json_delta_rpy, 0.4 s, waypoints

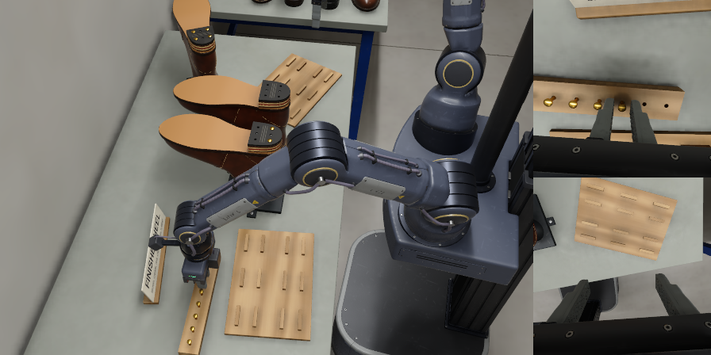R 441 -322 293, 0 1 -100, 1 -100 -1, 82. L 538 394 42, 0 0 -100, 13 -99 0, 20. Base. Camera 211 971 1189, 18 -61 -77, -96 -27 -1

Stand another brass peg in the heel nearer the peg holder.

{"right": {"position": {"x": 0.1, "y": -0.1, "z": -0.1}, "rotation": {"roll": 0.1, "pitch": 0.0, "yaw": 0.1}}, "left": {"position": {"x": 0.0, "y": 0.0, "z": 0.1}, "grip": 0.00}, "base": {"forward": 0.1, "left": -0.1, "turn_left": 0.0}}
